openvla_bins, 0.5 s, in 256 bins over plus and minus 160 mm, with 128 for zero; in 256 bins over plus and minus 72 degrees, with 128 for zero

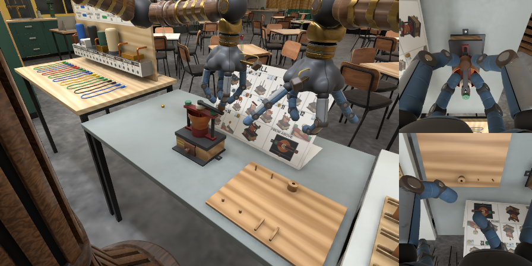R 272 -20 600, 0 85 52, -5 -52 85, 45, tips 0 -32 163, 146 0 158, 0 32 163, -143 0 160. L 78 -120 775, -5 82 56, 4 57 -82, 36, tips 0 28 179, 28 0 179, 0 -27 179, -28 0 179. Base. Camera 1343, 0 -85 -52

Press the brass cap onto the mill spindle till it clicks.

128 128 128 128 128 128 59 128 128 128 128 128 128 128 128 128 128 128 128 128 115 120 128 128 128 46 128 128 128 128 128 128 128 128 128 128 128 128 128 128 128
